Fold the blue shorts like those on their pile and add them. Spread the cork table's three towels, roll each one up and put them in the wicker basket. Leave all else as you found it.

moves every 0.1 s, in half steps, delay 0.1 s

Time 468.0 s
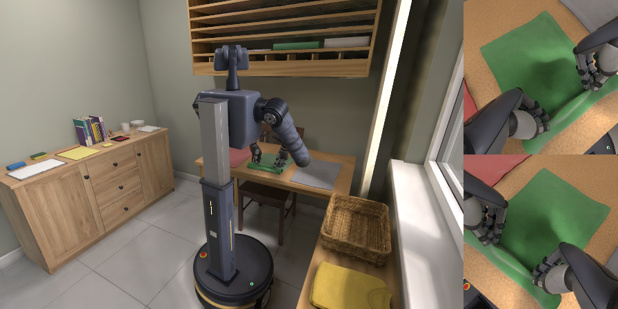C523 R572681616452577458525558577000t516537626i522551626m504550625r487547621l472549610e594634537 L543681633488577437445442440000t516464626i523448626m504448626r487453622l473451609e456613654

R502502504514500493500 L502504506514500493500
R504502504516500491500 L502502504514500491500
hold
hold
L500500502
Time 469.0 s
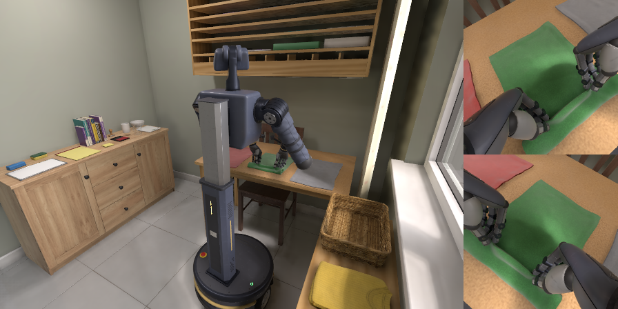C523 R573683618458585469529545584000t516537626i522552626m504552625r487551622l471553610e593635532 L544683635494585448441455433002t515464626i522447626m504447625r487449623l471448610e454614653

R502502504521500489500t500480499i499520499m500519500r500521500l501519499 L504502504523500487500t500519499i499481499m500486499r500480500l501483500
R502502504523500487500t500487500i500514499m500513500r501513499 L504502502523500487500t500513499i499487499m500489499r501490499l501493499
R500502504525500487500i500504499r501507499l501506499 L502502502523500487500t500504499r501496499l501493499
R498500504523500487500t500499500 L502500502521500487500t500501500i500498500
R500498502519500487500 L502498502519500487500
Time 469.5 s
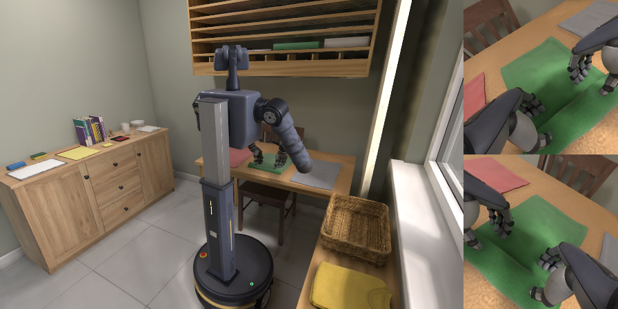C523 R574684620469594488533523592040t515519625i521574626m504574626r487574621l472576609e592637524 L546684637505594467437477426040t515481624i521426625m504426625r488426622l472426610e450617651

R498496502517500489500 L502496500519500489500
R498494500516500491500 L500494498516500491500e492506494
R498490496510500496500 L500490496510500496500
R496486494 L498486494
R494484492498500502500 L496484490496500502500
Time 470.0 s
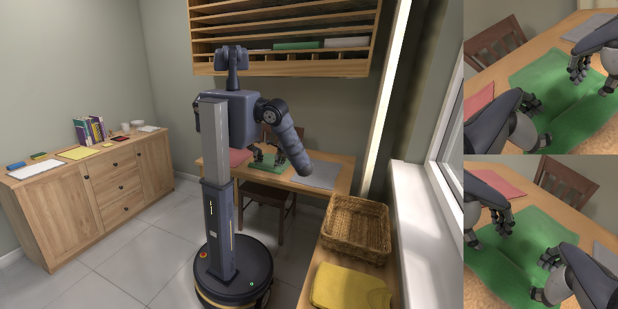C523 R574682620476597500534508594040t515519625i521574625m504574626r487575621l472577609e590638518 L546682637512597480436492424041t515481624i521426625m504425625r488425622l472423610e447619649

R493486488494500504500 L493486488492500502500
R496490492 L496490492496500502500
hold
hold
hold
R491498482512500493500t500503500i500499500m500499500r500495500l500496500 L489498485512500493500t500495500i500504500m500504500r500504500l500503500
